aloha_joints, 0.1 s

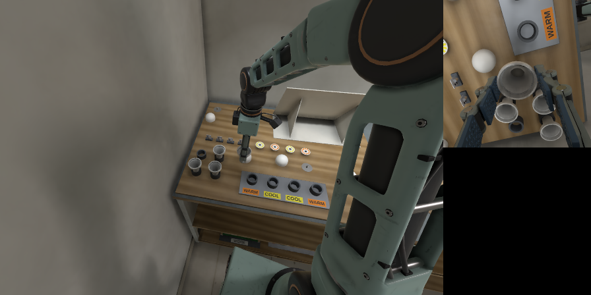R joints -18 23 13 109 -6 49 -64, 424 225 171, 0 1 -100, -99 -15 0, 54. Torso joints 380. Base. Camera -7 161 692, 61 22 -77, 34 -94 0
[-0.320, 0.395, 0.234, 1.902, -0.108, 0.856, -1.113, 0.39, 0.380, 0.000, 0.000, 0.000]

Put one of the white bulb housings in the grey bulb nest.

[-0.229, 0.347, 0.221, 2.010, -0.100, 0.799, -1.212, 0.36, 0.380, 0.000, 0.000, 0.000]
